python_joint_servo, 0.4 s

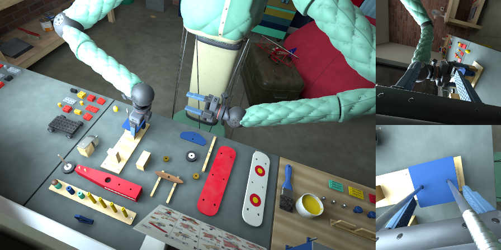R joints 46 44 -79 116 49 -95 -19, 576 -167 80, 1 -18 -98, -100 0 0, 96. L joints 66 54 -115 123 -148 -28 -75, 475 26 222, 0 -100 0, 1 0 -100, 69. Torso joints 839. Base. Camera 1080 187 854, -60 -15 -78, -35 93 9
right.servo_j([0.806, 0.764, -1.372, 2.032, 0.864, -1.662, -0.339])
right.gripper.move(0.096)
left.servo_j([1.147, 0.941, -2.009, 2.139, -2.584, -0.486, -1.304])
left.gripper.move(0.069)
torso.move(0.839)
base.move(0.000, 0.000, 0.000)

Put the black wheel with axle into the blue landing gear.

right.servo_j([0.821, 0.763, -1.362, 2.044, 0.881, -1.677, -0.326])
left.servo_j([1.162, 0.941, -2.022, 2.146, -2.566, -0.470, -1.264])
left.gripper.move(0.072)
